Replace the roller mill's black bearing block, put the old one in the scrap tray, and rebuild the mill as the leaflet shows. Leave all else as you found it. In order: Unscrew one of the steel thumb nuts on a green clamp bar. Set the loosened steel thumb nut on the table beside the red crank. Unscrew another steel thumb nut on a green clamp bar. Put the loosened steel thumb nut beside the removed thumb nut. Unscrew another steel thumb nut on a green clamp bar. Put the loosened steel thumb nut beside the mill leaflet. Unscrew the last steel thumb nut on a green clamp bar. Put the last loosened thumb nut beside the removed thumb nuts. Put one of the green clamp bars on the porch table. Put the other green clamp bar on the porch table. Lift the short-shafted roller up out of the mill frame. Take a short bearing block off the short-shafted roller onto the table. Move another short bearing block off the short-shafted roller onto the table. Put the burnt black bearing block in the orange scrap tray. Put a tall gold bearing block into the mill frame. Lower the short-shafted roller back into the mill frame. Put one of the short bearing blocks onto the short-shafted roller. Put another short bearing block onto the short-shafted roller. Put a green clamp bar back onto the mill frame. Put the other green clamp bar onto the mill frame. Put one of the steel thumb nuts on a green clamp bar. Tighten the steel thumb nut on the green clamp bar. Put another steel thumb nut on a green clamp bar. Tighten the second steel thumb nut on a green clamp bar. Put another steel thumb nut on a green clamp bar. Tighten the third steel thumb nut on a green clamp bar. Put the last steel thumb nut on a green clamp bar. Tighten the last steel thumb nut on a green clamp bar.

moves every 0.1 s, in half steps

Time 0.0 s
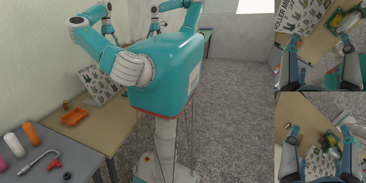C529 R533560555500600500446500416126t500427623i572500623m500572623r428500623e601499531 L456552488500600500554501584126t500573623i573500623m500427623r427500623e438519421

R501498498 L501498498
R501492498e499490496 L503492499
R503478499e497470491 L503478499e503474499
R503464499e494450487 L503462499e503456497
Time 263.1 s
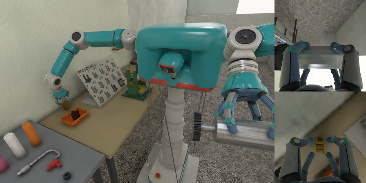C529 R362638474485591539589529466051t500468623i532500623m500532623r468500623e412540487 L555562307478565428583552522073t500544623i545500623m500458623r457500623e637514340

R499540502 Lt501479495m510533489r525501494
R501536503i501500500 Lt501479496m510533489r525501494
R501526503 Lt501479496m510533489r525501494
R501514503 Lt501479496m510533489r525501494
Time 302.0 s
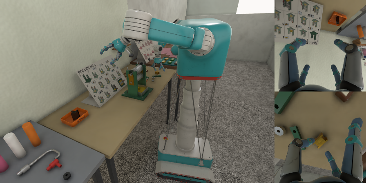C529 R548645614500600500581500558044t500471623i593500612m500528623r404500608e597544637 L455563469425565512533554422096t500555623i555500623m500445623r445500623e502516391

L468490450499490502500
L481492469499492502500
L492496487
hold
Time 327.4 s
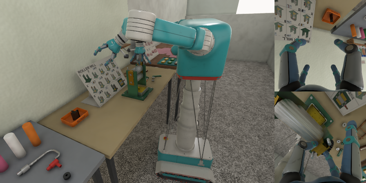C529 R502598536500600499547501588020t500484623i586500617m500517622r414500617e534542601 L450562461424564508537554424096t500555623i555500623m500445623r445500623e504516387

hold
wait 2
R502498501t500508497i499500501m500490496r501500501
Rt500503499i499500500m500496499r501500500
Rt500499500i501500500m500501500r499500500
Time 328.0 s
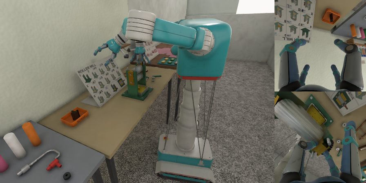C529 R502598536500600498547502588021t500483623i584500618m500517623r416500618e534542601 L450562461424564508537554424096t500555623i555500623m500445623r445500623e504516387

Rt500498500i501500499m500502500r499500499
Rt500497499m500504500
Rt500497499m500505500
Rt500495500i506500496m500507501r494500496
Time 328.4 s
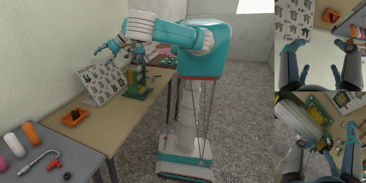C529 R502598536500600498547501588028t500479623i586500617m500520622r414500617e534542601 L450562461424564508537554424096t500555623i555500623m500445623r445500623e504516387

Ri508500494m500508501r492500494
Rt500497500i508500494m500508501r492500494
Rm500507501
Ri503500497m500506501
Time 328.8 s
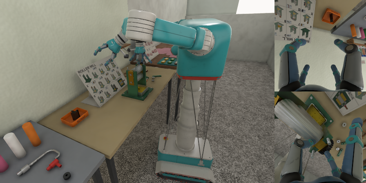C529 R502598536500600498547501588037t500475623i594500611m500526622r406500611e534542601 L450562461424564508537554424096t500555623i555500623m500445623r445500623e504516387

Ri503500497r497500497
Ri503500497
Ri503500497m500503501r498500498
Rm500503502r497500497
R502498501
R502484501
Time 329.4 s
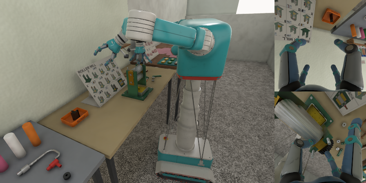C529 R502598536500600499547501588039t500475623i592500612m500527623r407500611e534542601 L450562461424564508537554424096t500555623i555500623m500445623r445500623e504516387

R502466501m500502501
R504452506500504500500m500498500
R506448514500510500500m500496499
R507464530500522500500
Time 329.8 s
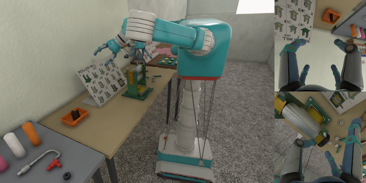C529 R502588538500600498552501586038t500475623i592500612m500527624r407500611e535537603 L450562461424564508537554424096t500555623i555500623m500445623r445500623e504516387

R510486541500532500500t500496500m500502499
R513500552500536500500t500488500m500511499
R513502557500536500500t500480500m500520500
R514504559500536500500t500475500m500525500
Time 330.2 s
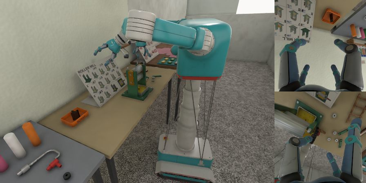C529 R505588550500600499572501569065t500460623i592500612m500539623r407500611e541536611 L450562461424564508537554424096t500555623i555500623m500445623r445500623e504516387

R513506557500536500500t500478500m500523500
R512510554500536500500
R511516550500536500500
R512520548500536500500
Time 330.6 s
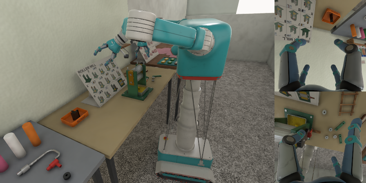C529 R507591561499600499588501547101t500442623i592500612m500557623r407500611e550536619 L450562461424564508537554424096t500555623i555500623m500445623r445500623e504516387

R512524548501536498500
R511528544501536498500
R510532541500536500500
R509536539500536500500
